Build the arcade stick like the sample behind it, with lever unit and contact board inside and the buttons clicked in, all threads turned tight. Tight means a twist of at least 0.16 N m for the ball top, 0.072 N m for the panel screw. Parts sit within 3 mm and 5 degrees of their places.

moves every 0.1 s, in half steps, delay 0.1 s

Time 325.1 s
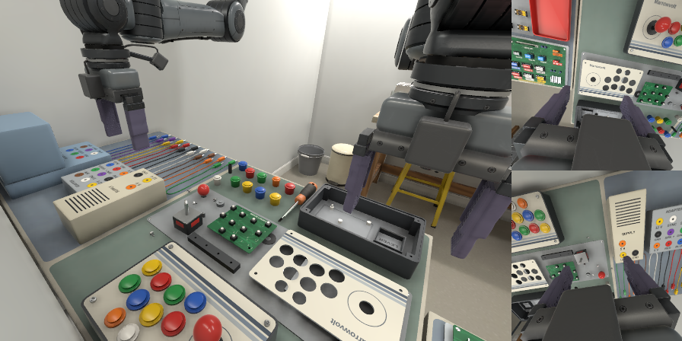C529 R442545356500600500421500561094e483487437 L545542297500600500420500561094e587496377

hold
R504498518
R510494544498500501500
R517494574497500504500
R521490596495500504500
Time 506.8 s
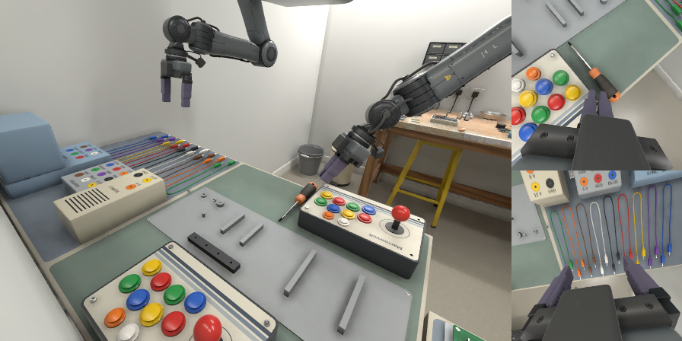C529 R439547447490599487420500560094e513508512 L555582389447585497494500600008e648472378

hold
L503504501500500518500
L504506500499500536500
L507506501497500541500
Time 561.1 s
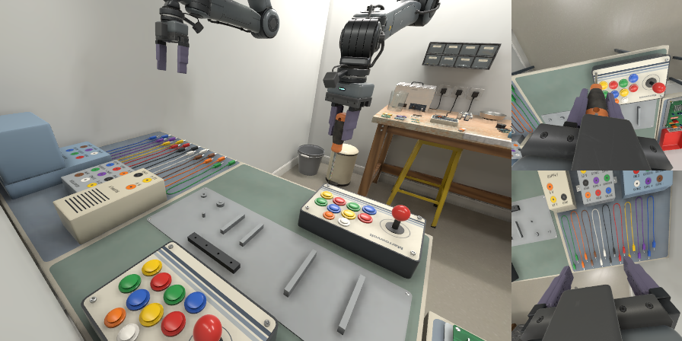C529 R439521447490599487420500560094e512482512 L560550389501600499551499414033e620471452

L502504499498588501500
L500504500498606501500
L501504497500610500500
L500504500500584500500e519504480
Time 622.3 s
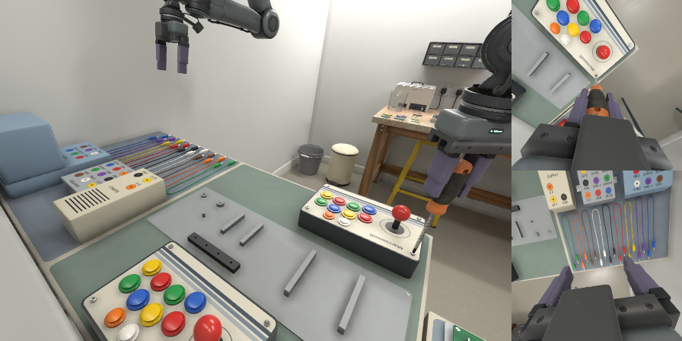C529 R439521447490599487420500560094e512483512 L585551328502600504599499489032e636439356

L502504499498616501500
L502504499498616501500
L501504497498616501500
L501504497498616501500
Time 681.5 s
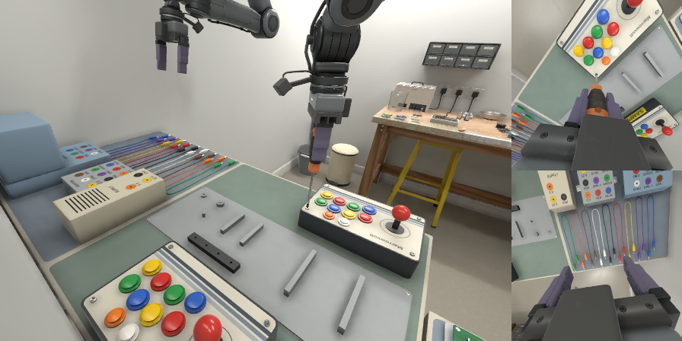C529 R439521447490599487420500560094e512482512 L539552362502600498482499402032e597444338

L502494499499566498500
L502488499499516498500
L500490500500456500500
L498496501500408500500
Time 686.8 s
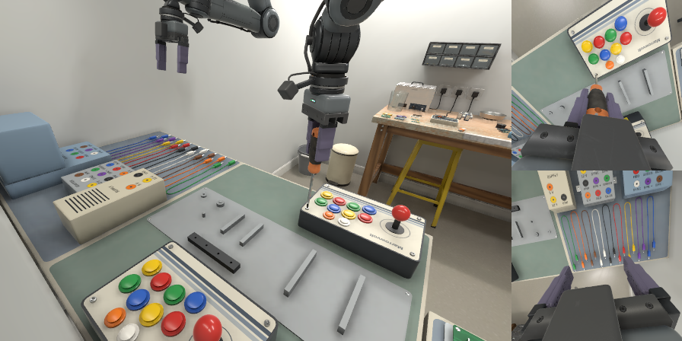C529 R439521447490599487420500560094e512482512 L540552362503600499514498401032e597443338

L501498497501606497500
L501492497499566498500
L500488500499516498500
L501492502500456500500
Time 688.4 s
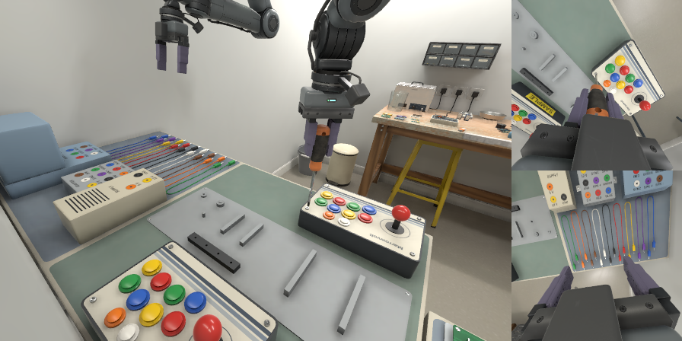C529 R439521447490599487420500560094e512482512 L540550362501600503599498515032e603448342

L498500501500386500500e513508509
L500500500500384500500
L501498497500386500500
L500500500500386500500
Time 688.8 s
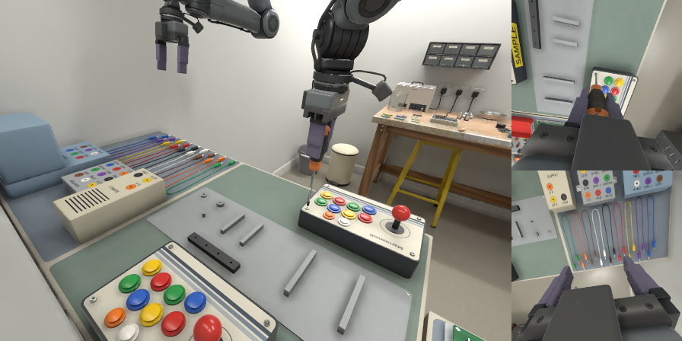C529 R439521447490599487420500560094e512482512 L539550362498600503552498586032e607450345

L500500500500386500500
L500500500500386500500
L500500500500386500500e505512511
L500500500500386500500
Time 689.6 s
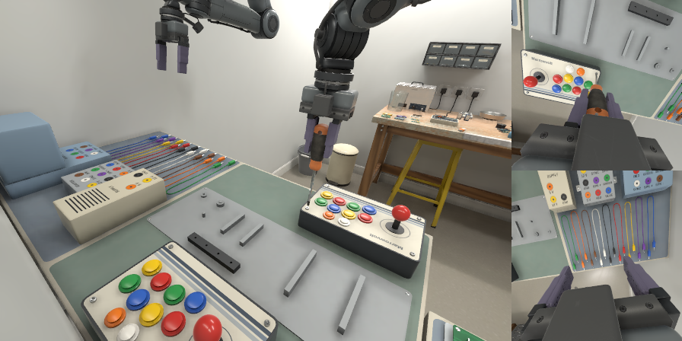C529 R439521447490599487420500560094e512483512 L540550362497600498414498551032e611456351

L500500500
hold
L500506500500502500500
L500512500500512500500
L498508501500548500500
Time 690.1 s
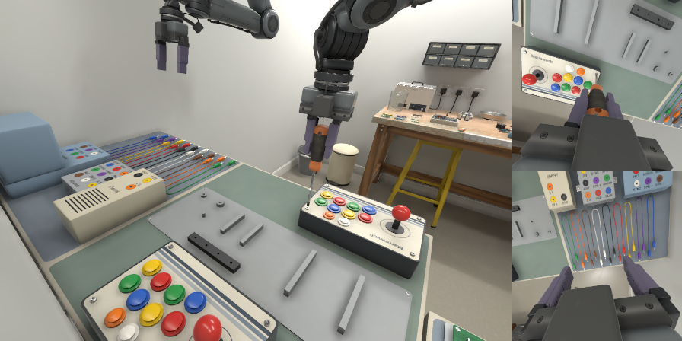C529 R439521447490599487420500560094e512483512 L540551362497600498413499549032e611457351

L500502500500588500500
L500500500500608500500e492480484
L501500502500612500500
L501500502500614500500
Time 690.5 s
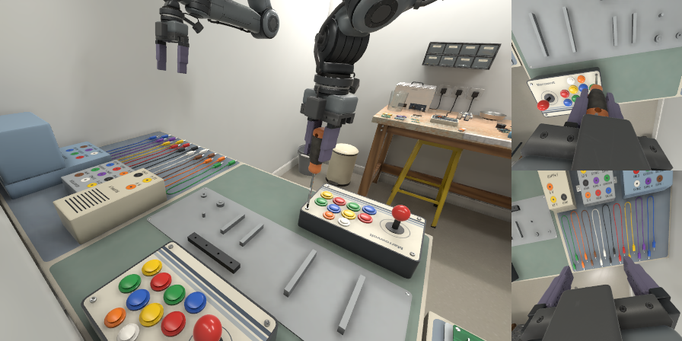C529 R439521447490599487420500560094e512482512 L539552362496600500453498588032e610454349

L501500502502614499500
L501500502501614497500
L501500502499616498500e478486482
L503500501500616500500
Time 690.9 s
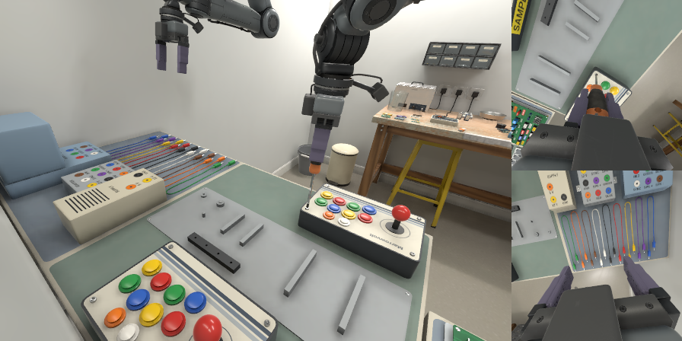C529 R439521447490599487420500560094e512482512 L539552362498600503537498593032e607452346

L503500501502614499500
L501500502501614497500
L501500502501614497500
L503500501502614499500
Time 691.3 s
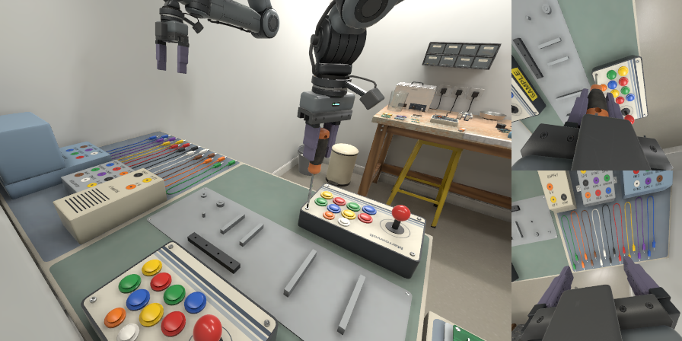C529 R439521447490599487420500560094e512482512 L539552362500600503595499531032e603449343

L504500500502614499500e479482483
L503500501499616498500
L502500499499612498500
L500500500500470500500
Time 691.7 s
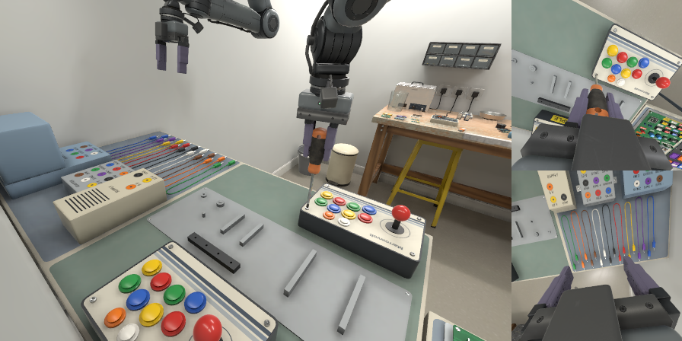C529 R439521447490599487420500560094e512482512 L539552362503600502586499448032e599446340

hold
hold
hold
hold
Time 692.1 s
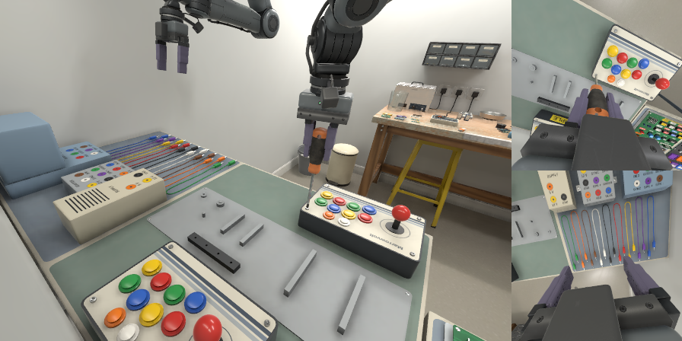C529 R439521447490599487420500560094e512482512 L540552362502600502591499459032e600447340

L499500498500516500500
L501500497500534500500
L501500497499540498500
L499500498499538498500
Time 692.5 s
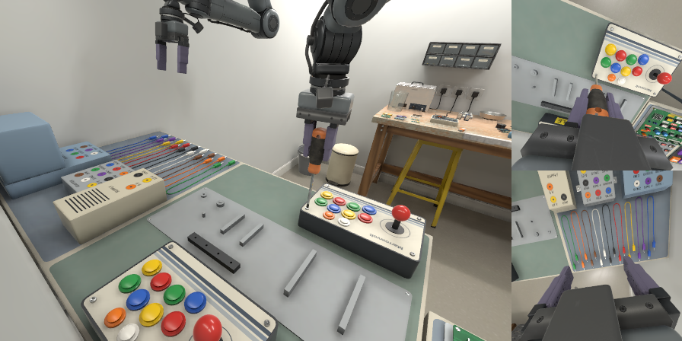C529 R439521447490599487420500560094e512482512 L540552362503600502586499448032e599446340

L502500499499524498500
L502500499498510501500
hold
hold
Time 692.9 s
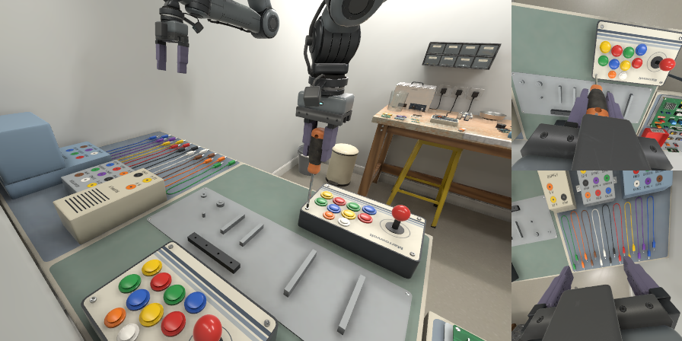C529 R439521447490599487420500560094e512482512 L540552362503600502576499435032e599446339

L499498498499492498500
L499496498499482498500
L502490499499486498500
L503484501496492502500
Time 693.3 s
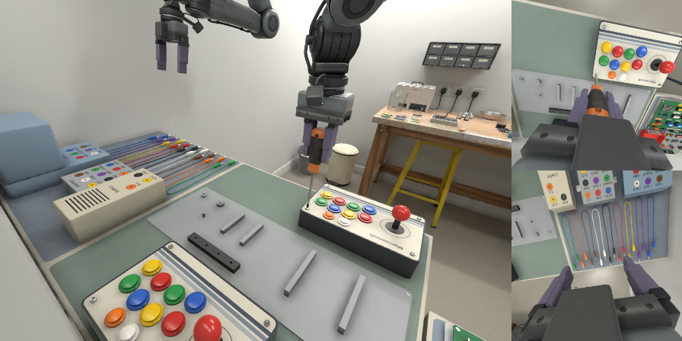C529 R439521447490599487420500560094e512482512 L539552362503600502580499440032e599446339

L509476514488482512500e536484501
L516470530480466523500
L519478540478444528500
L511492541480428534500
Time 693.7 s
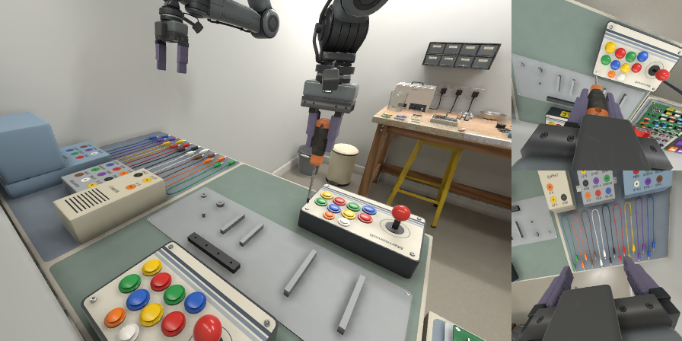C529 R439521447490599487420500560094e512482512 L541547365495600493588501453032e606443340

L505500533485438529500
L507502523491456522500
L503502516492466521500
L502502514494468520500
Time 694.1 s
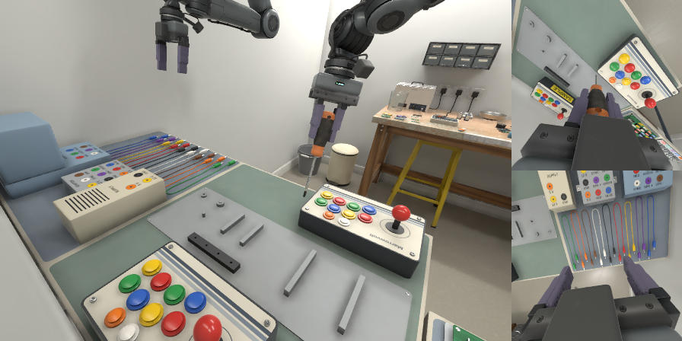C529 R439521447490599487420500560094e512482512 L543546372482595476598518495032e618445347

L502502514494470520500
L501502515494470520500e476522500
L501504515495468522500e470536507
L499506512496468524500e478550524
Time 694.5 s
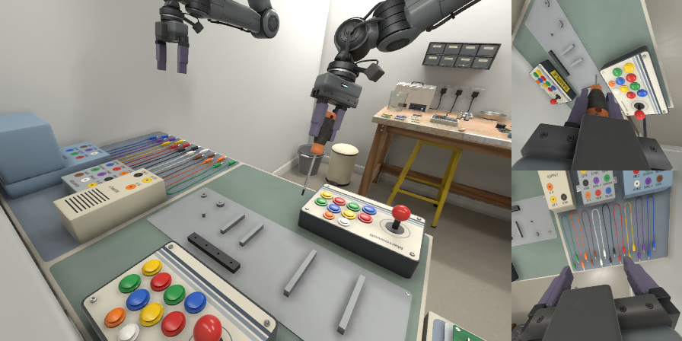C529 R439521447490599487420500560094e512482512 L544547376475591467593532517032e618448348

L501506513496468524500e492558539
L501504513495468527500e500560551
L501506515496462533500e509562566
L500512520497452546500e507566576
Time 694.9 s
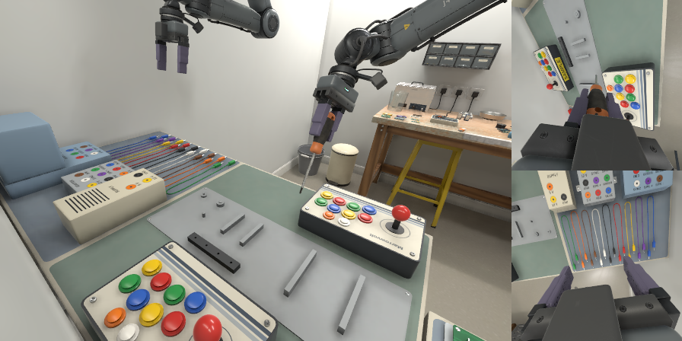C529 R439521447490599487420500560094e512482512 L545548379468585458579549538032e616459356

L501516526499444558500e509566589
L499518527502440570500e525558610
L498522528505438577500e539548630
L499526525509444584500e537538640
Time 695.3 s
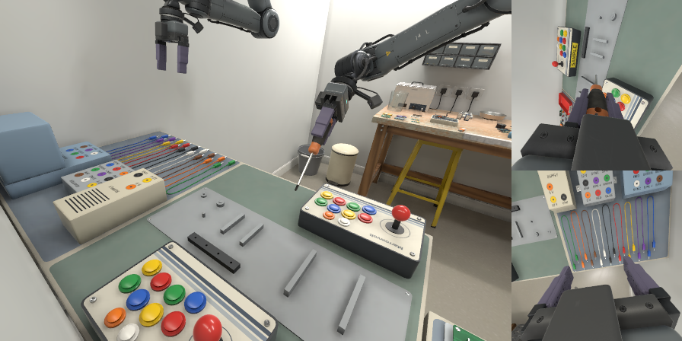C529 R439521447490599487420500560094e512482512 L545551384456569442532572561032e619472375

L498526523510450588500e525530643
L496528520514456591500e507524647
L495532518517464593500e482520650
L495532513518474589500e458518641
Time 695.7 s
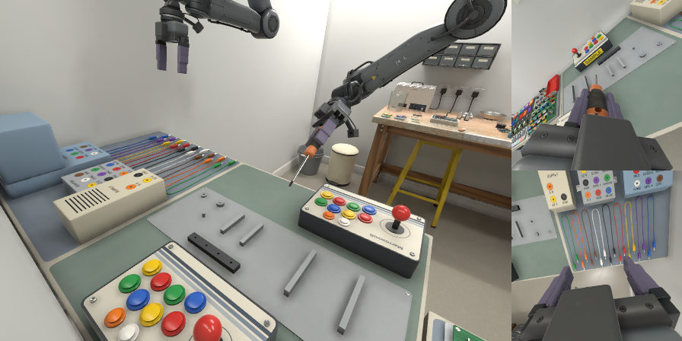C529 R439521447490599487420500560094e512483512 L544557389445541427459564566032e624480406

L495532509516480581500e429516631
L496528506516486572500e406516610
L496524506515492559500e397512582
L500516504510496540500e418508547
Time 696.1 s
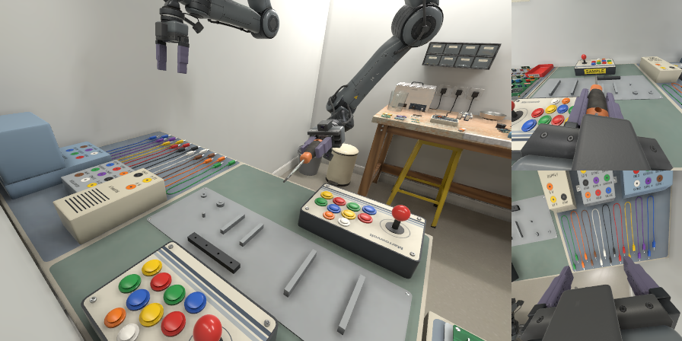C529 R439521447490599487420500560094e512482512 L543563391440513421423517561032e609484435

L499508503506498517500
hold
hold
hold
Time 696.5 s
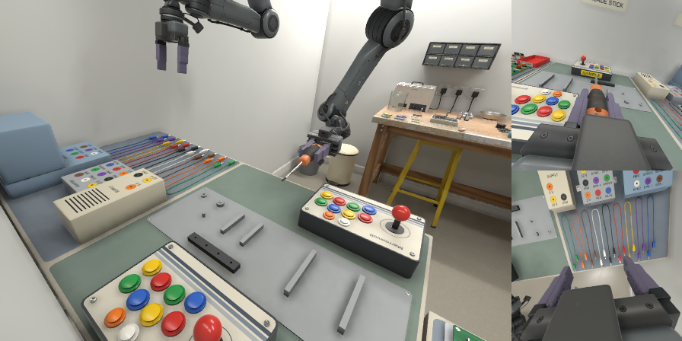C529 R439521447490599487420500560094e512482512 L543566392440507420420500560032e598485441

R500504500 L500502500e498504501
R500516500e500514500 L502514499e498516501
R500530500e500530500 L500528500498500501500e500530500
R500542500e500540500 L500540500e496542500
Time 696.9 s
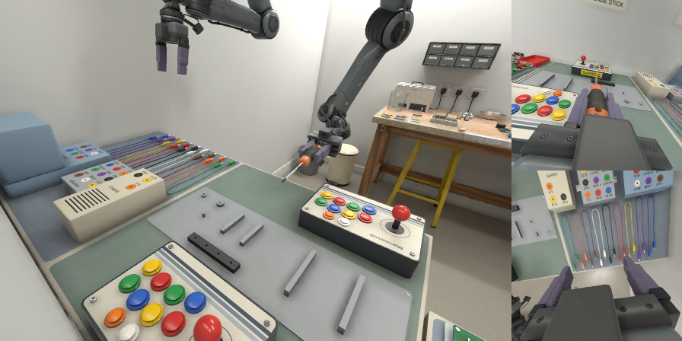C529 R439523447490599487420500560094e512484512 L543567392440507420420500560032e598486441

R500550500e502542499 L500550500e483546501
R500548500e502540499 L499550498e485544501
R500544500e502540499 L497546499e491542500
R500542500e500540500 L500542500e499542498
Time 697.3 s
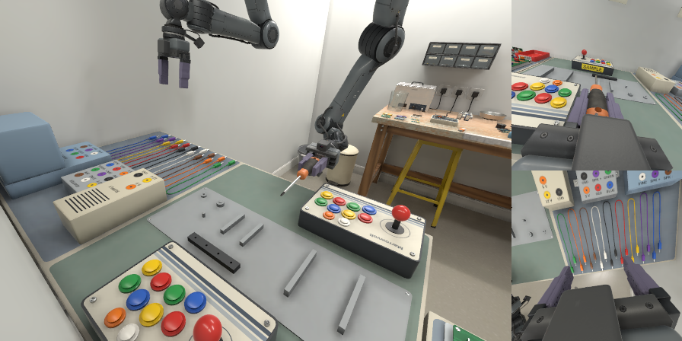C529 R439533447490599487420500560094e513493512 L543577392440506420420500560032e595496441

R500542500e500542500 L500540500e501542497
R500542500e500542500 L500540500e502542499
R500540500e500542500 L500540500e504540500
R500538500e498542501 L500540500e504540500
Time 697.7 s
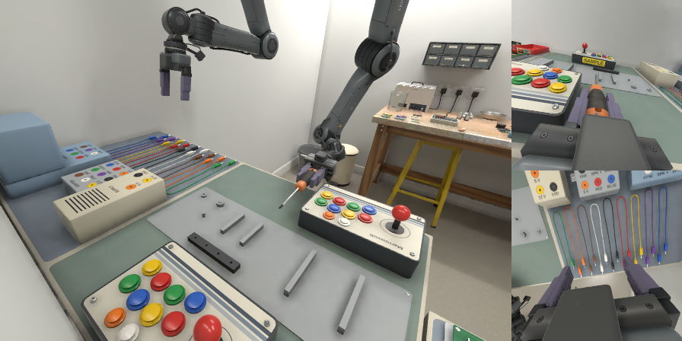C529 R439543447490599487420500560094e513502512 L543587392440506420420500560032e595505441

R500536500e498542501 L500538500e506540499
R500530500e496542502 L500530500e522538499
R500516500e496528502 L500516500e521522497
Re497508499 Le508506498
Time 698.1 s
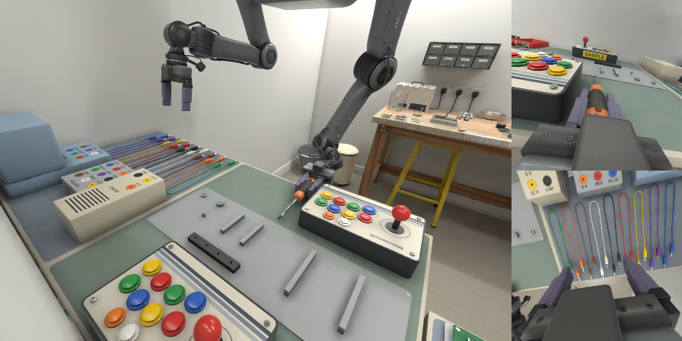C529 R439551447490599486420500560094e513511512 L543595392440506420420500560032e597514441

hold
L500500500
hold
hold
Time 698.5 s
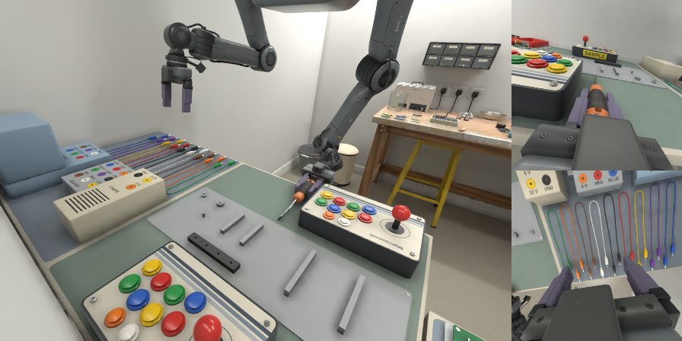C529 R439551447490599487420500560094e512512512 L543595392440506420420500560032e598515441

L500502500
L503506501500502500510
L503506501
hold
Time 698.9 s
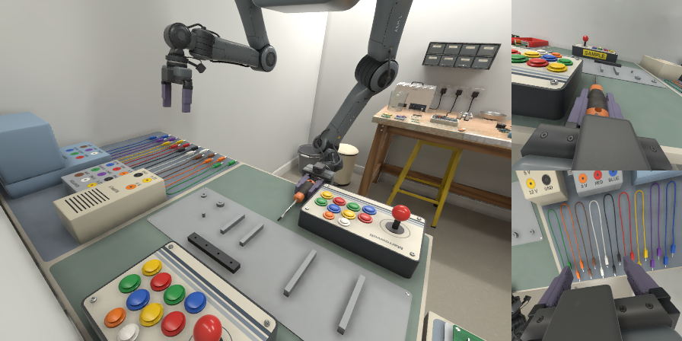C529 R439551447490599487420500560094e512512512 L543596392440506420420500560032e598515441

hold
hold
hold
hold
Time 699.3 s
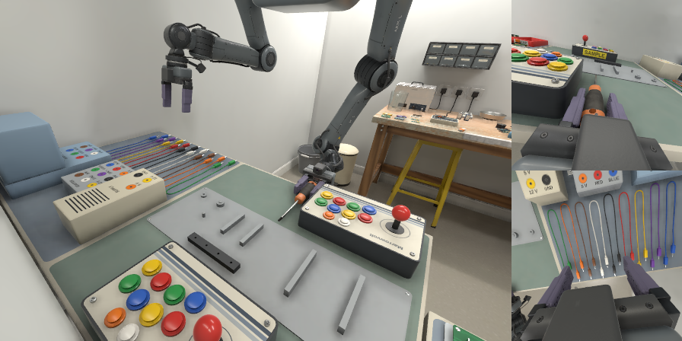C529 R439551447490599487420500560094e512512512 L544596392440506421420500561042e597515441

hold
L499482498
L501462497503500496518
L506458499512500488500
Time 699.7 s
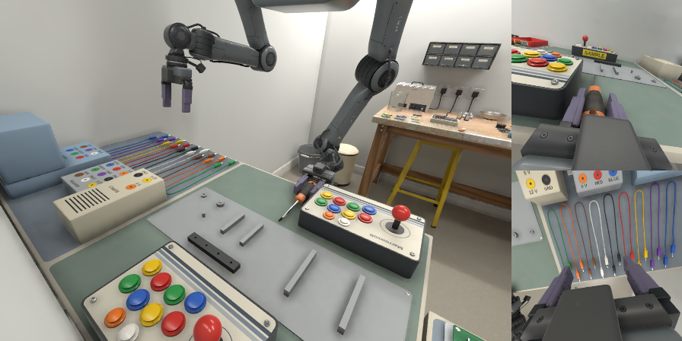C529 R439551447490599487420500560094e512512512 L543595392440506421420500560042e600515440

L507462506525500482500
L505464511535500475500
L511462508538500469500
L511460510544500466500e585448447
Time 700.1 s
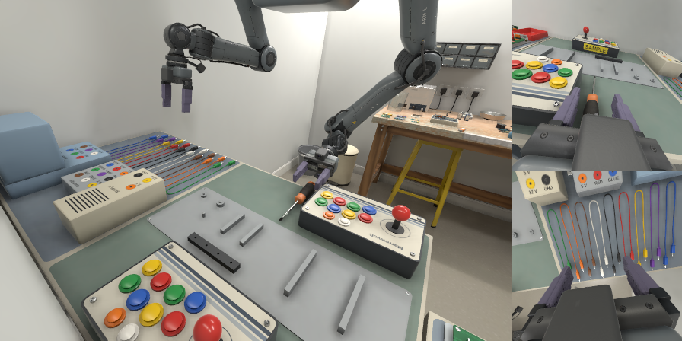C529 R439551447490599487420500560094e512512512 L544586393442527423420500560060e626507432

L509458514546500465500
L508456516547500464500
L510456517549500464500
L509460515543500469500
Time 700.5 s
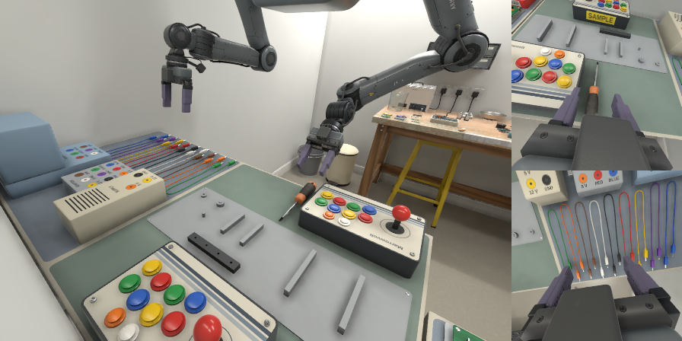C529 R439551447490599487420500560094e512512512 L547577396455566440420501561060e641496422

L508468512533500476500
L506480508521500484500
L502492504510498493500
hold
